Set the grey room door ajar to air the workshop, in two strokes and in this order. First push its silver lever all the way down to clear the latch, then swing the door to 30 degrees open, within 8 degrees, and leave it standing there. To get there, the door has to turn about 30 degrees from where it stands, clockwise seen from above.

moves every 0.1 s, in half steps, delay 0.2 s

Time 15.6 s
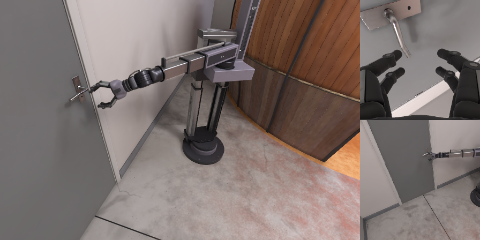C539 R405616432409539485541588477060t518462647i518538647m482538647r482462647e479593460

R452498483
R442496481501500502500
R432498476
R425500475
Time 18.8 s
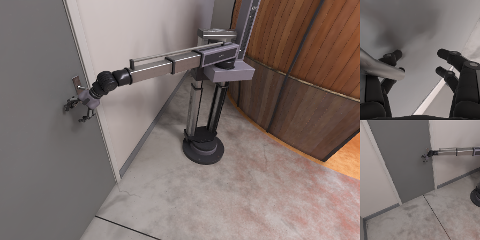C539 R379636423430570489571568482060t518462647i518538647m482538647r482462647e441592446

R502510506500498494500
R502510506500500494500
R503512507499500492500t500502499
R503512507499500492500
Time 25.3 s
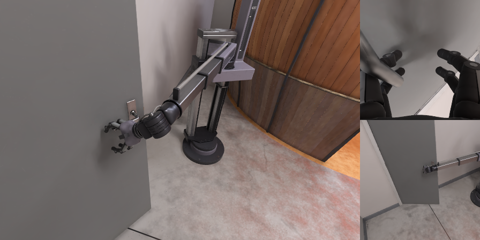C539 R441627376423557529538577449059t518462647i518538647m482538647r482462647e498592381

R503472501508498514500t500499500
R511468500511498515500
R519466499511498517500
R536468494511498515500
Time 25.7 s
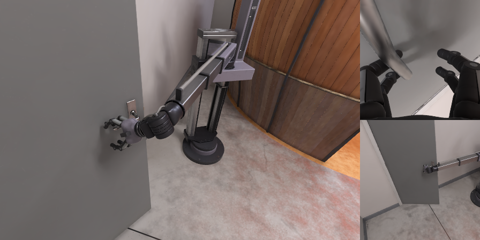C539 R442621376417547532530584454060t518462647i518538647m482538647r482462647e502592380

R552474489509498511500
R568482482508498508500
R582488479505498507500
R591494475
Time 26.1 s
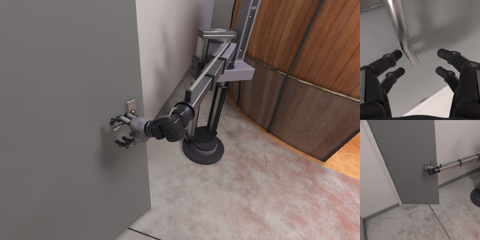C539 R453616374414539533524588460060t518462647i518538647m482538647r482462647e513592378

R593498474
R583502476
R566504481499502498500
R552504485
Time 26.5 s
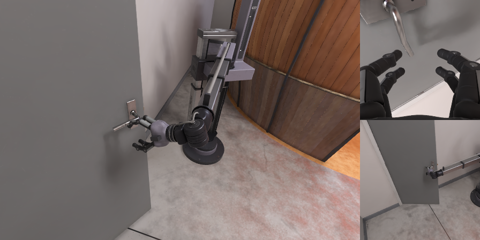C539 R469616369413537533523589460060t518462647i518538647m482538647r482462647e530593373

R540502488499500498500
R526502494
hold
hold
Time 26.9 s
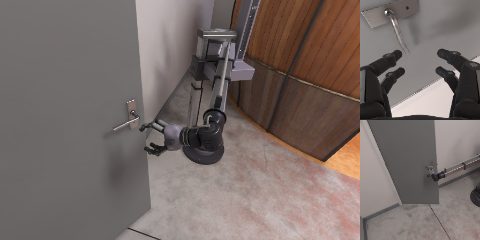C539 R478616367414539533524588460060t518462647i518538647m482538647r482462647e538592371

hold
hold
hold
hold
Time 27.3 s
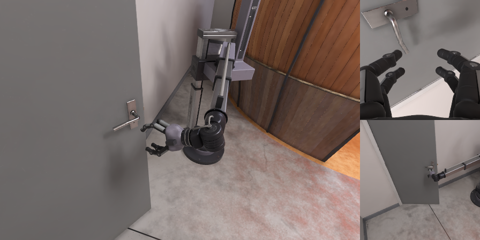C539 R478616367414539533524588460060t518462647i518538647m482538647r482462647e538592371

hold
hold
hold
hold
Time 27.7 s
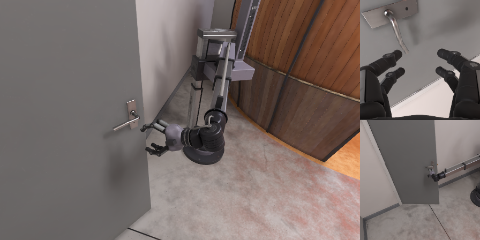C539 R478616367414539533524588460060t518462647i518538647m482538647r482462647e538592371

done
